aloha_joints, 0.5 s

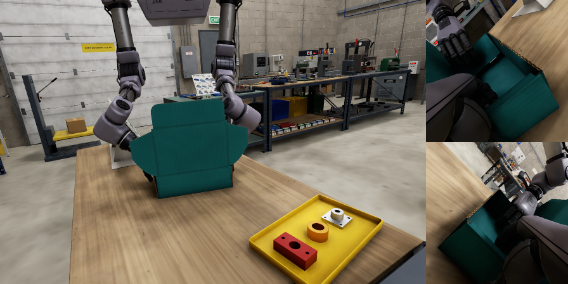R joints -5 -3 81 46 -76 -113, 334 -105 49, 20 18 -96, -12 98 16, 48, tips 15 16 125, 23 78 125, 5 78 125, -14 78 122, -35 79 109. L joints -5 -9 76 31 -68 -98, 320 101 17, 6 0 -100, -10 100 0, 58, tips 15 -9 125, 24 -83 125, 5 -81 125, -13 -76 121, -34 -76 109. Torso joints 696. Base. Camera 1075 19 378, -95 8 -30, 11 99 -7
[-0.087, -0.149, 1.335, 0.536, -1.189, -1.706, 0.60, 0.015, -0.009, 0.125, 0.024, -0.083, 0.125, 0.005, -0.081, 0.125, -0.013, -0.076, 0.121, -0.034, -0.076, 0.109, -0.083, -0.052, 1.411, 0.809, -1.318, -1.965, 0.49, 0.015, 0.016, 0.125, 0.023, 0.078, 0.125, 0.005, 0.078, 0.125, -0.014, 0.078, 0.122, -0.035, 0.079, 0.109, 0.696, 0.000, 0.000, 0.000]

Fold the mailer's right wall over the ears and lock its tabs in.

[-0.087, -0.156, 1.314, 0.506, -1.160, -1.706, 0.58, 0.015, -0.011, 0.125, 0.024, -0.080, 0.125, 0.005, -0.081, 0.125, -0.014, -0.076, 0.121, -0.034, -0.077, 0.109, -0.092, -0.094, 1.396, 0.688, -1.245, -1.980, 0.48, 0.015, 0.016, 0.125, 0.023, 0.075, 0.125, 0.005, 0.078, 0.125, -0.014, 0.078, 0.122, -0.035, 0.079, 0.109, 0.695, 0.000, 0.000, 0.000]
